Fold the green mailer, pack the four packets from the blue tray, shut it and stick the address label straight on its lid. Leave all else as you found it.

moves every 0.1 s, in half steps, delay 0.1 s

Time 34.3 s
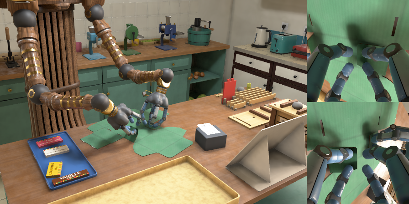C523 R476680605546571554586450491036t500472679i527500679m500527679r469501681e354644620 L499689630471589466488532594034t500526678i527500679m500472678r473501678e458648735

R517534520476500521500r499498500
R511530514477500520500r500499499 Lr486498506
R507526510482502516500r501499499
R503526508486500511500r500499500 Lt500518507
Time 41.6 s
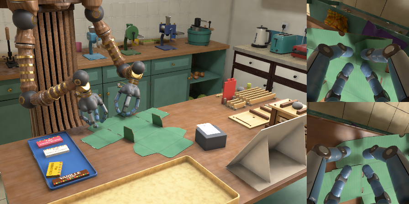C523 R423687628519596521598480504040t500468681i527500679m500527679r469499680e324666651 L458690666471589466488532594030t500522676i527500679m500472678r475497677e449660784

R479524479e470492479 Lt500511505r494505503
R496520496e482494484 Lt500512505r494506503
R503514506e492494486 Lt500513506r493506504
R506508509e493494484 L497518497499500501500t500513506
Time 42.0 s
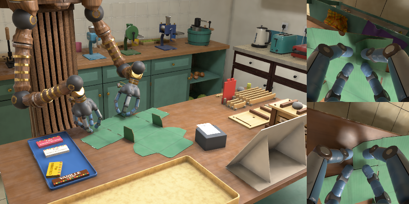C523 R417692622519596521598480504035t500473678i527500679m500527679r472500679e317664647 L458689666471589466488532594031t500523676i527500679m500472678r475498677e449660784

R508508511e496496484 Lt500514507r492506504
R513508516e497496486 Lt500515507r491506504
R511506514509498492500e486494489 Lr490507504
R506504509521498482500t500498501r499503500e465492490 Lt500516507
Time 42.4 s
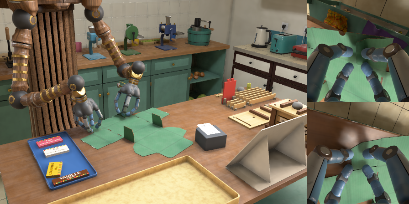C523 R418692623518596519598481504035t500473678i527500679m500527679r472498678e315663643 L458689666471590466488532594032t500524677i527500679m500472678r475499678e450660783

R500502506530500473500t500499501r500504500e451492493 L496520499t500516507r489506504
R500500506531500472500r500505500e452496500 Lt500517507
R501498504531500472500t500501500i496500499m500496499r503503499 Lt500518507r489505504
R503494506533500470500t500504498i493500497m500493497r507503497 Lr488505504
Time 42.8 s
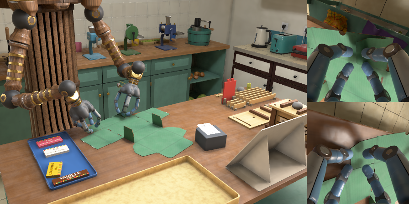C523 R418691622531588535594467500035t500472678i527500679m500527679r472497678e306660639 L458689666471590467489531594032t500525677i527500679m500472678r475500678e450660783

R504490507533500470500 Lt500519507r488505505
R504484507531500472500 Lr487505505
R507484510527500476500 Lt500520507r487504505
R510486513521500479500t500505498i498500499m500498499r508503497
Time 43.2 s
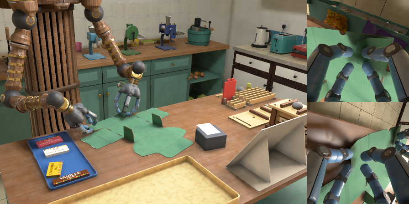C523 R417688621547570553586450490029t500472678i521500676m500521676r472497678e304663646 L459689666471590467489531594033t500525677i527500679m500472678r474501678e450660783

R514482517516498484500i497500498m500497498r509503497 Lt500520508r486503506
R517476523t500504499i496500498m500496498r508502497
R524472527t500503499i496500498m500496498r505501498e507500499 Lr485502506
R528472528t500503499i496500498m500496498r504500498e507500501
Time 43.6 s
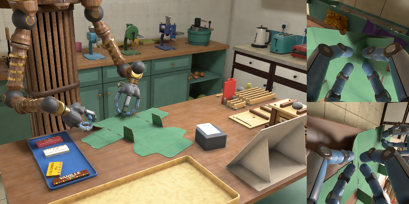C523 R417683622553560561581444485021t500477675i518500674m500518674r481500675e305664648 L459689666471590466489532594033t500526678i527500679m500472678r474502678e450660783

R531474531t500492505i511500505m500511505r490500505e511504506
R532476535t500489507r488500506e516506510 Lr484502505
R537484540t500486508i510500505m500510505r487500506e518508513
R538492544t500491505r488500506e520508517 Lr483501506
